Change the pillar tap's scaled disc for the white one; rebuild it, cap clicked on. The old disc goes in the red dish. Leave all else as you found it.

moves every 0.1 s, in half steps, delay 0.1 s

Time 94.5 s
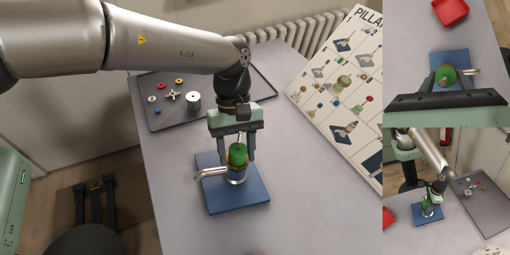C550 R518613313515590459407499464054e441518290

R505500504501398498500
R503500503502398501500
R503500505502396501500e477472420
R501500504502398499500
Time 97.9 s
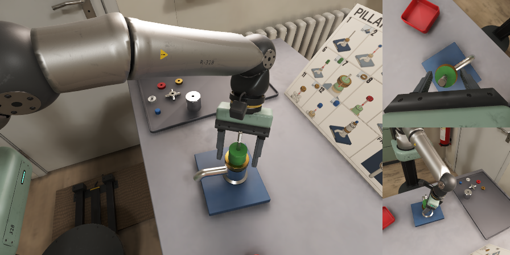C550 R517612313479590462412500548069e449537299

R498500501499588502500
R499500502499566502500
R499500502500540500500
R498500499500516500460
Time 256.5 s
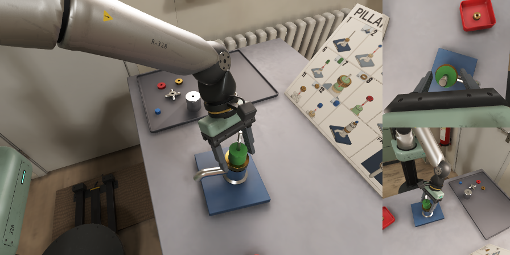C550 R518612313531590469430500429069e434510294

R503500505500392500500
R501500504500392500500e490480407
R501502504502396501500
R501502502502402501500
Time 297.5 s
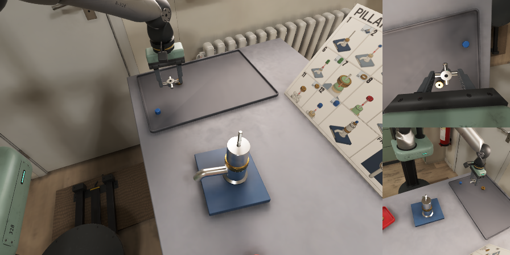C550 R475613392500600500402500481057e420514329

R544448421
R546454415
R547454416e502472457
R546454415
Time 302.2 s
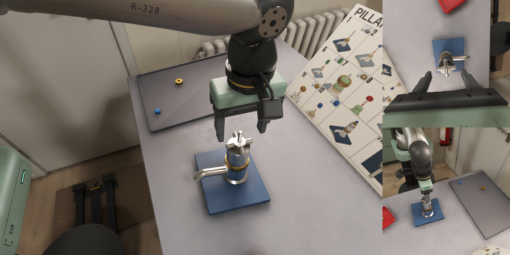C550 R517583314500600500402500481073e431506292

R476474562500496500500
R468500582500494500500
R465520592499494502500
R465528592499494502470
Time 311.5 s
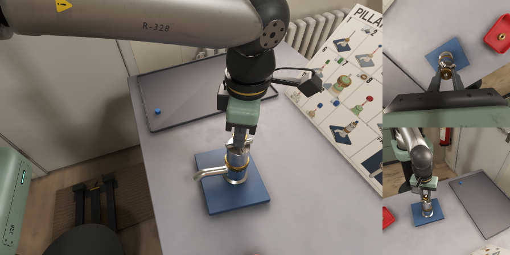C550 R517592314500600500473500404026e435509286

R500502500500574500500
R500502500500596500500
R500502500500606500500
R500502500500606500500
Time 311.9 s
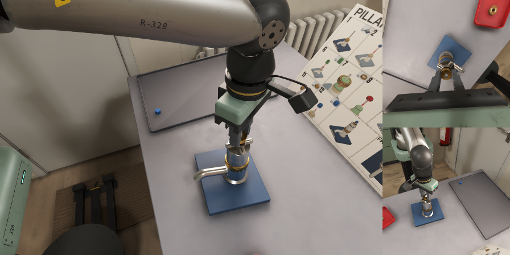C550 R517592314500600500422500437026e434509290

R501502498500606500500
R501502498500606500500
R501502498500606500500
R500502500500606500500
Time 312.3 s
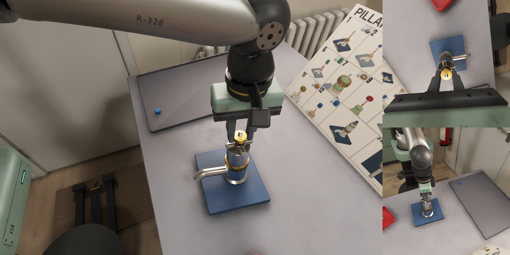C550 R518592314500600500401500513026e433508295

R500502500500606500500e493500531
R500502500500608500500
R498502499500606500500
R498502499500606500500
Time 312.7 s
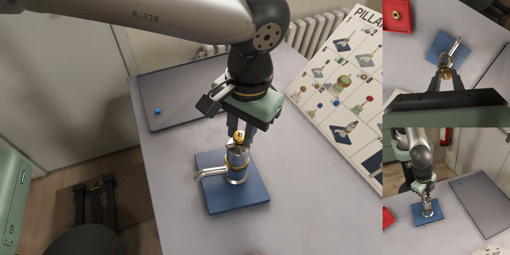C550 R518592314500600500442500581026e431508301

R498502499499606502500
R498502499499606502500
R498502499499606502500
R498502499500606500500
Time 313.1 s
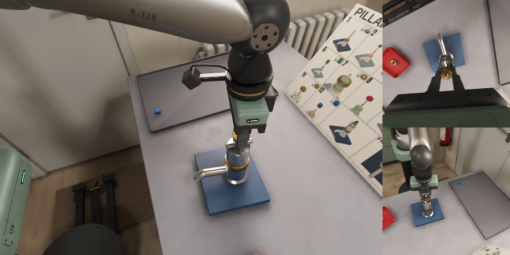C550 R518592314500600500519500598026e430510306

R498502499500606500500
R500502500499606502500
R500502500499608502500
R499502502500608500500
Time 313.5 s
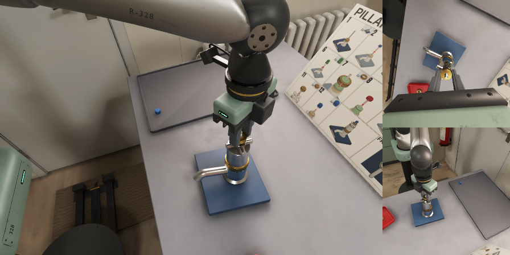C550 R518592314500600500584500554026e430511311

R499502502500606500500
R499502502500606500500e497516530
R500502500500606500500
R500502500500602500500
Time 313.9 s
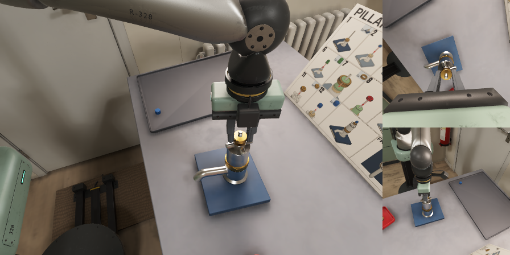C550 R518592314500600500597500475026e429514317

R500502500500584500500
R500502500500560500500
R500502500500532500500
hold
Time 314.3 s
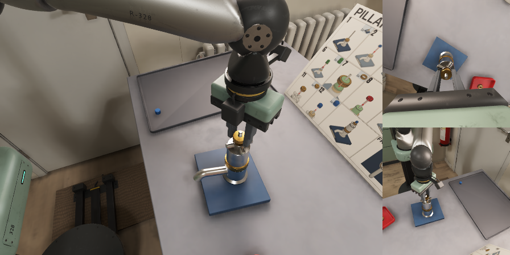C550 R517592314500600500569500427026e429516320

hold
R500502500500500500513
hold
hold
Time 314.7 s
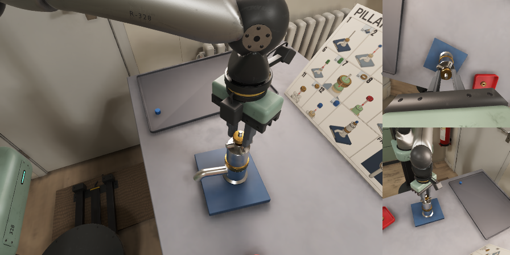C550 R517592314500600500567500426039e429516320

hold
R500500500500494500500
R500498500500476500500
R500498500500454500500
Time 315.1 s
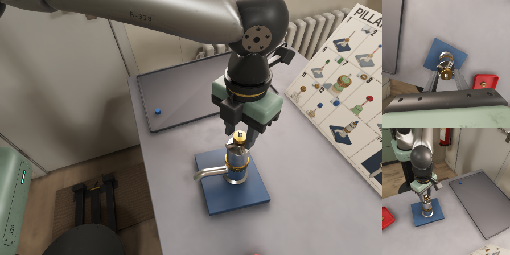C550 R517592314500600500570500429039e429515319

R502498501500426500500
R500500500500404500500
R500500500500396500500
R500500500500394500500
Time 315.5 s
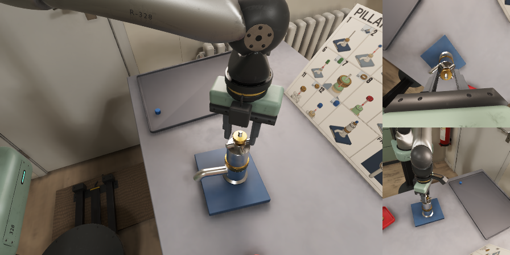C550 R517592314500600500598500482039e429513315

R500500500500394500500
R500500500500394500500e503492482
R500498500500394500500
R500500500500394500500
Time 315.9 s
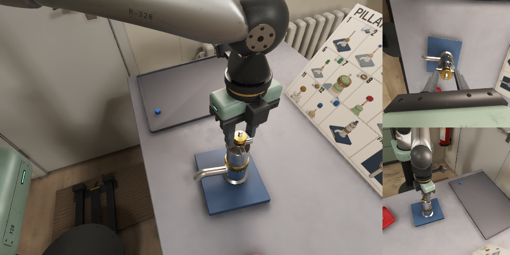C550 R518592314500600500581500559039e430511310

R500500500500394500500
R500500500500394500500
R500500500500394500500
R500500500500394500500
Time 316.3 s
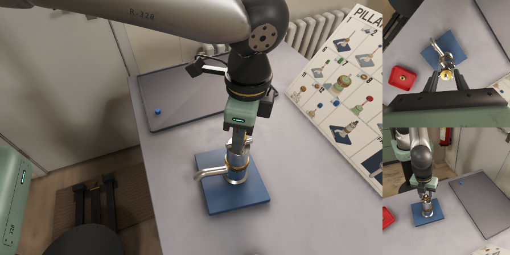C550 R518592314500600500513500599039e431509304

R500500500500394500500
R500500500500394500500
R500500500500394500500
R500500500500394500500
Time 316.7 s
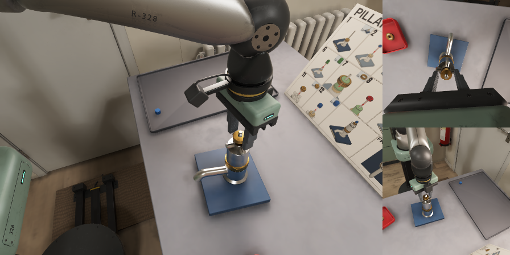C550 R518592314500600500437500578039e432508298

R500500500500394500500
R500500500500394500500
R500500500500394500500
R500500500500394500500e503500484
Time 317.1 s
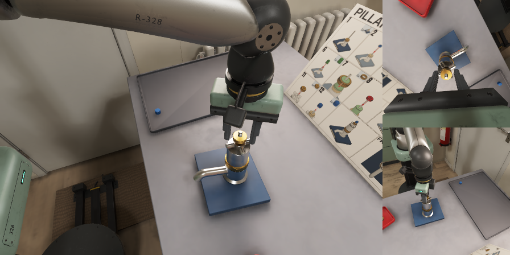C550 R518592314500600500400500507039e433508293

R500500500500394500500
R500500500500394500500
R501500498501394498500
R500500500501398498500
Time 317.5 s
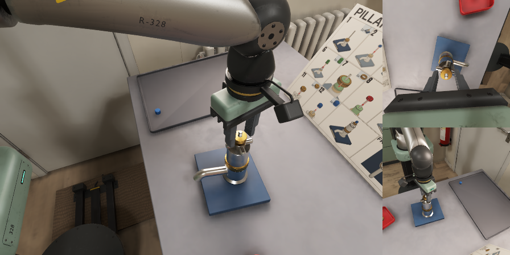C550 R518592314500600500426500433039e434509289

R500500500500416500500
R500502500500440500500
R500500500500468500500
R499500502500490500461
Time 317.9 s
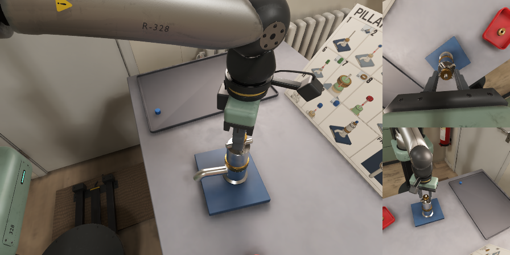C550 R518592314500600500474500404039e435509285

hold
hold
hold
R500500500500504500500
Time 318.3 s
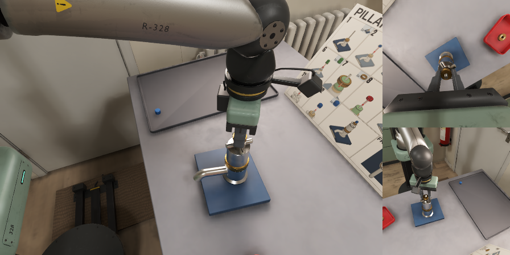C550 R518592314500600500475500403026e435509285

R500502500500522500500
R500502500500546500500
R500502500500572500500
R500502500500594500500
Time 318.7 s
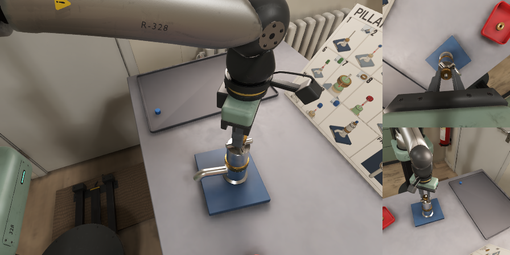C550 R518592314500600500445500417026e434509287

R500502500500602500500
R500502500500604500500
R500502500500604500500
R500502500500604500500
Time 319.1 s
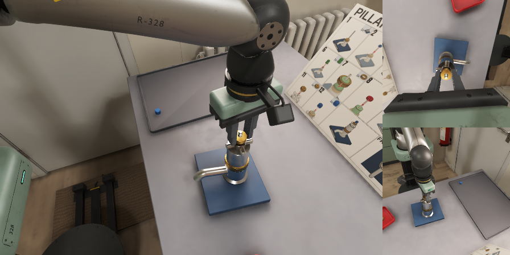C550 R518592314500600500402500480026e433508292

R500502500500604500500
R500502500500604500500
R500502500500604500500
R500502500500604500500
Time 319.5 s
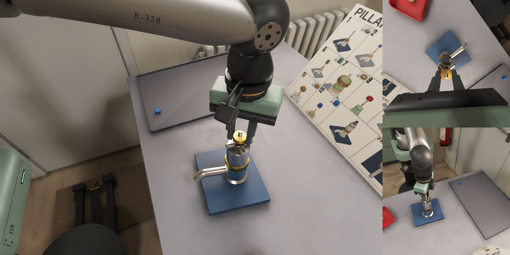C550 R518592314500600500417500556026e432508297

R500502500500602500500
R500502500500602500500e494504529
R500502500500604500500
R500502500500604500500
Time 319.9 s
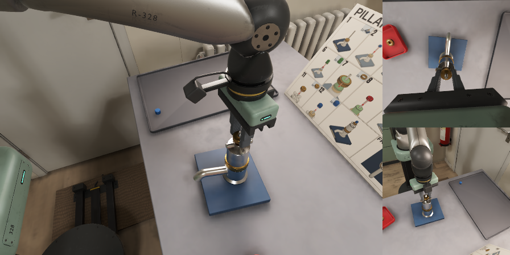C550 R518592314500600500482500598026e431509303

R500502500500604500500
R500502500500604500500
R500502500500604500500
R500502500500604500500
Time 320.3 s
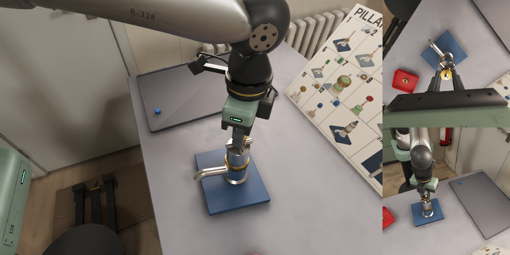C550 R518592314500600500558500582026e430510308

R500502500500604500500
R500502500500604500500
R500502500500602500500
R500502500500602500500
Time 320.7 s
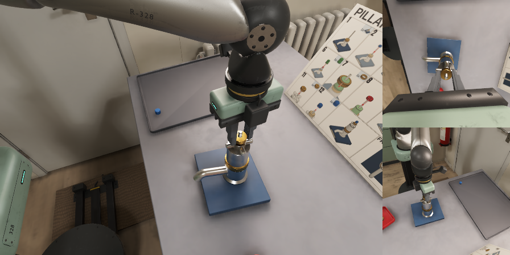C550 R518592314500600500599500517026e430512313

R500502500500604500500e497514530
R500502500500600500500
R500502500500582500500
R500502500500560500500
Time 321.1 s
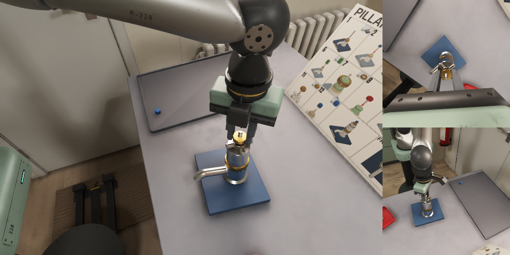C550 R518592314500600500585500447026e429515318

R500502500500532500500
hold
hold
R500502500500500500513
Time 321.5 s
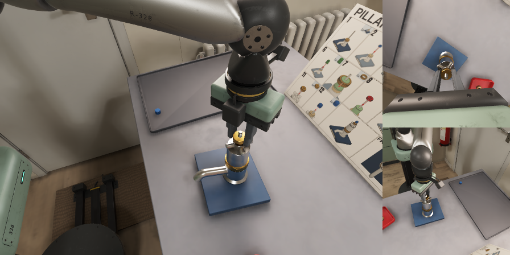C550 R518592314500600500577500436026e429515319

hold
hold
hold
R500498500500496500500
R500498500500478500500
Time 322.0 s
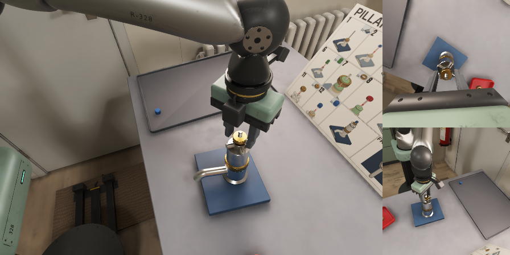C550 R518592314500600500577500436039e429515319

R500500500500454500500
R500500500500428500500
R500500500500406500500
R501500498500398500500
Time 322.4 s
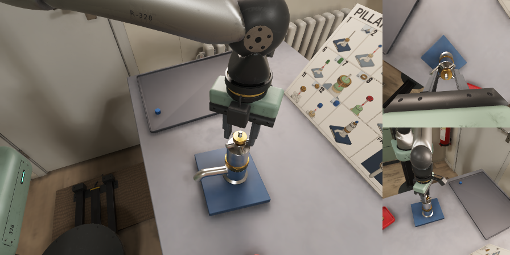C550 R517592314500600500596500473039e429513316

R500500500500396500500
R500500500500396500500
R500500500500396500500
R500500500500398500500
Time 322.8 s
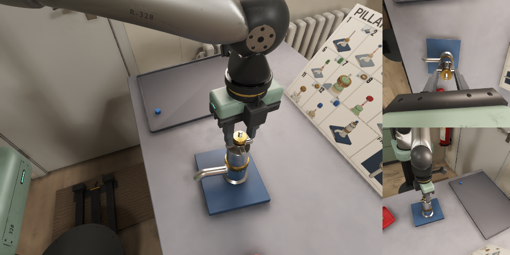C550 R517592314500600500586500550039e430511310

R500500500500396500500
R500500500500396500500e503496482
R500498500500396500500
R500500500500396500500
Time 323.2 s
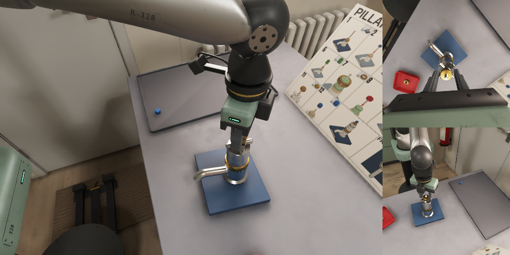C550 R517592314500600500525500597039e431510305

R501500498500398500500
R500500500500398500500
R499500502500396500500
R500500500500396500500
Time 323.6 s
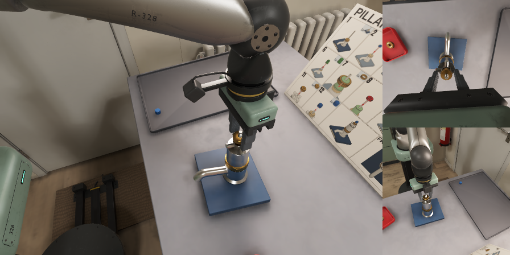C550 R518592314500600500449500586039e432508300

R500500500500396500500
R500500500500396500500
R500500500500398500500
R500500500500398500500
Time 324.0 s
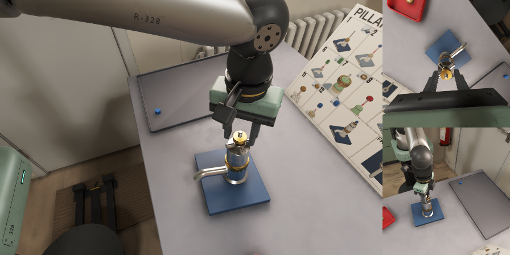C550 R518592314500600500403500523039e433508294

R500500500500396500500
R500500500500396500500
R500500500500396500500
R500500500500396500500
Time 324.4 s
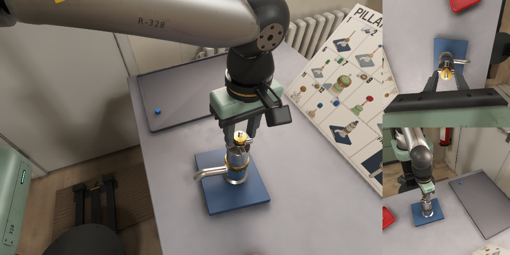C550 R518592314500600500415500447039e434509289

R500500500500400500500e504502485
R500500500500420500500
R499502502500442500500
R501502498500470500500
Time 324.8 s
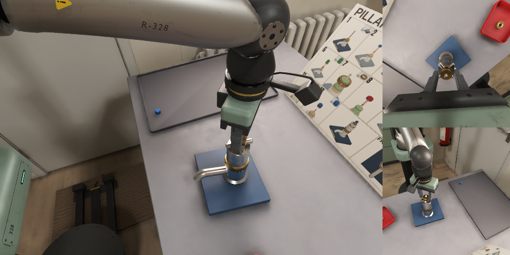C550 R518592314500600500467500406039e435509286

R500500500
R499498502500498500500
R500500500500500500461
hold
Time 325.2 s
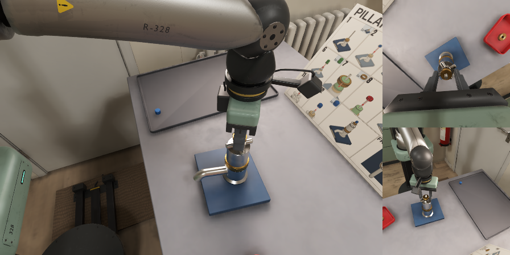C550 R517592314500600500476500403036e435509286

R500500500
hold
R500500500500504500500
R500500500500522500500
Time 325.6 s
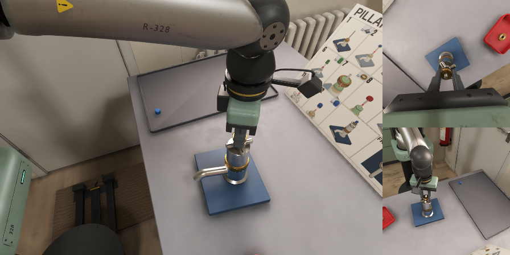C550 R517592314500600500474500403026e435509286

R500500500500544500500
R500500500500572500500
R500502500500594500500
R500502500500602500500
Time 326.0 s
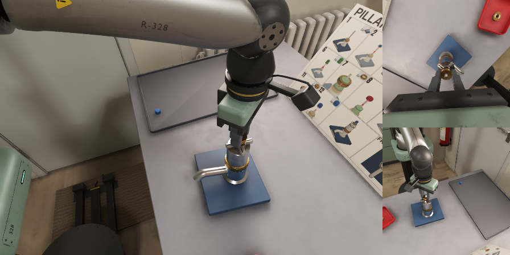C550 R518592314500600500430500429026e434509289

R500502500500604500500
R500502500500604500500
R500502500500604500500
R500502500500604500500
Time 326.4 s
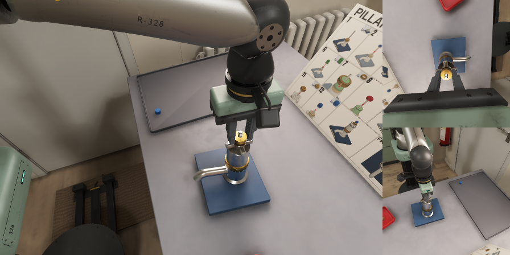C550 R518592314500600500400500500026e433508294

R500502500500602500500
R500502500500602500500
R500502500500604500500
R500502500500604500500
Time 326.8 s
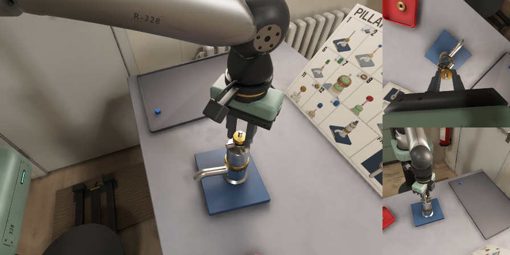C550 R518592314500600500430500571026e432508299

R500502500500604500500
R500502500500604500500e495506530
R500502500500604500500
R500502500500604500500
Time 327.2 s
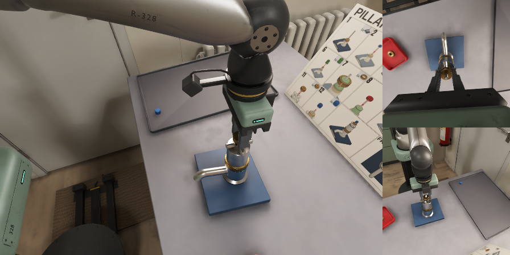C550 R518592314500600500502500600026e431509304

R500502500500604500500
R500502500500604500500
R500502500500604500500
R500502500500602500500
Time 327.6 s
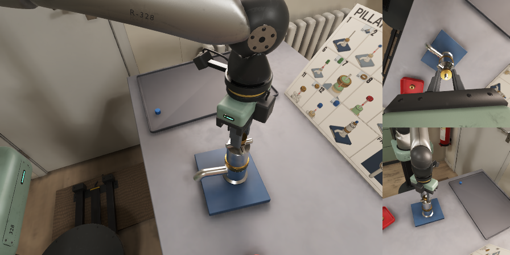C550 R518592314500600500573500569026e430511309

R500502500500602500500
R500502500500604500500
R500502500500604500500
R500502500500604500500
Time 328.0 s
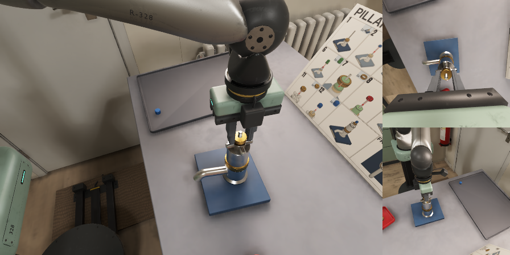C550 R518592314500600500600500497026e429513314

R500502500500600500500e498516529
R500502500500582500500
R500500500500558500500
R500500500500530500500
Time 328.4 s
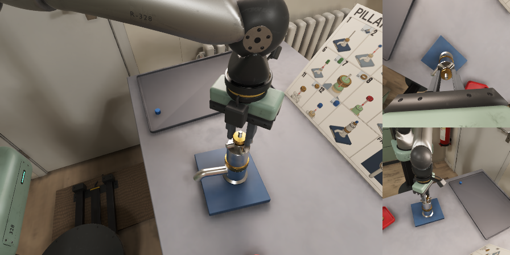C550 R518592314500600500580500439026e429515319

R500500500500510500500
hold
hold
R500500500500500500513
